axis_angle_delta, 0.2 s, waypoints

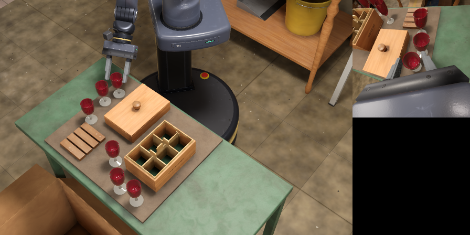R 318 -280 98, 66 -31 -68, -42 -91 0, 53. Base. Camera 1408 -242 1260, -60 9 -79, 18 98 -2

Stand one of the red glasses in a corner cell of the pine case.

rotation: 0.63 0.64 0.44 0.1; gripper: 1.3
base: 0.0 0.0 0.0
